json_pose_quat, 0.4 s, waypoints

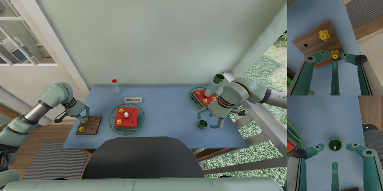R 361 -367 94, 0 0 -100, -63 78 0, 65, tips 0 -40 147, 35 20 147, -35 20 147. L 405 369 44, 0 0 -100, -5 100 0, 24, tips 0 20 147, 18 -10 147, -18 -10 146. Base. Camera 103 -1 598, 66 -1 -75, -1 -100 0
{"right": {"position": [0.361, -0.367, 0.094], "rotation": [0.000, 0.331, -0.944, -0.001], "gripper": 0.065, "thumb": [0.000, -0.040, 0.147], "index": [0.035, 0.020, 0.147], "middle": [-0.035, 0.020, 0.147]}, "left": {"position": [0.405, 0.369, 0.044], "rotation": [0.001, 0.024, -1.000, 0.001], "gripper": 0.024, "thumb": [0.000, 0.020, 0.147], "index": [0.018, -0.010, 0.147], "middle": [-0.018, -0.010, 0.146]}, "base": [0.000, 0.000, 0.000]}

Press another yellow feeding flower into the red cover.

{"right": {"thumb": [0.000, -0.041, 0.147], "middle": [-0.035, 0.021, 0.147]}, "left": {"position": [0.406, 0.370, 0.034], "rotation": [0.001, 0.027, -1.000, 0.001], "gripper": 0.011, "thumb": [0.000, 0.010, 0.147], "index": [0.012, -0.006, 0.147], "middle": [-0.012, -0.007, 0.147]}}
